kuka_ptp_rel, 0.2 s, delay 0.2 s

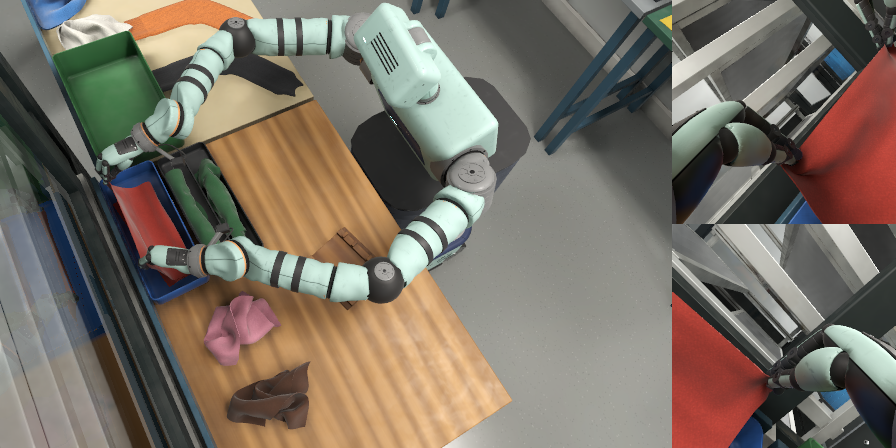R joints 103 53 -64 74 48 -60 79, 833 -174 912, 54 -1 -84, 84 0 54, 0, tips 15 38 105, 19 44 106, 5 36 104. L joints 109 47 -77 66 56 -22 55, 827 45 903, 52 -34 -79, -71 34 -61, 0, tips 12 -40 104, 18 -39 104, 3 -41 107. Torso joints 72. Base. Camera 741 506 1938, -27 -31 -91, -87 49 8

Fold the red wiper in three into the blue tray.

R: PTP_REL {A1 -0.65, A2 -0.25, A3 0.03, A4 -0.12, A5 -0.92, A6 0.44, A7 0.36}
L: PTP_REL {A1 -0.94, A2 -0.35, A3 0.63, A4 -0.25, A5 -1.18, A6 0.28, A7 0.18}
